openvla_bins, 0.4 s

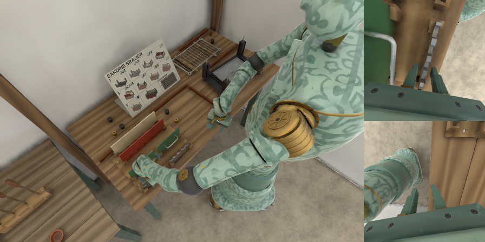R 190 38 1150, 4 53 85, -87 -40 29, 31. L -151 295 1080, 4 52 85, 72 58 -38, 30. Base. Camera 1912, -4 -52 -85

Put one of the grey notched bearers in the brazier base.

128 128 128 128 128 128 71 128 128 128 128 128 128 1 128 128 128
